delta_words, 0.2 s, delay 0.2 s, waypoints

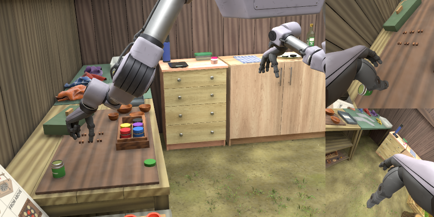R 479 356 1541, 0 100 0, -32 0 95, 96, tips 15 -12 123, 26 105 124, 5 106 125, -16 106 122, -40 102 103. L -325 484 1177, 0 100 1, 86 1 -51, 55, tips 15 -12 124, 24 -82 125, 5 -82 125, -11 -40 66, -27 -38 59. Base. Camera 600, -2 31 95, 100 5 0

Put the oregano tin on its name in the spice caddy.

R right 0 cw 1t500500500 L left 58 down 3 near 81 ccw 2 open 1t499500500i500500500m500499500r500500499l500500500 B500500500
